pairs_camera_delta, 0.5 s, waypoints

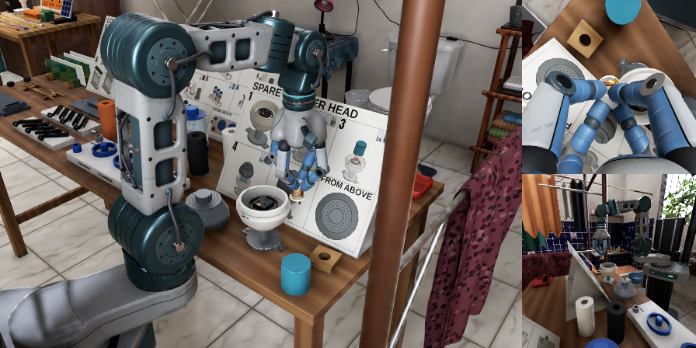R 73 13 940, 3 86 51, -79 -29 54, 15, tips 0 -17 156, 12 0 153, 0 17 156, -11 0 153. Base. Camera 1446, -2 -86 -51

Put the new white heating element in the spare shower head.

position x=-67 y=-10 z=+41 rotation rx=-0.2 ry=+1.9 rz=+1.8 grip=-14 thumb thumb_x=+0 thumb_y=+26 thumb_z=-18 index index_x=-31 index_y=+0 index_z=-24 middle middle_x=+0 middle_y=-39 middle_z=-30 ring ring_x=+29 ring_y=+0 ring_z=-24 | base forward=+0 left=+0 turn_left=+0.0
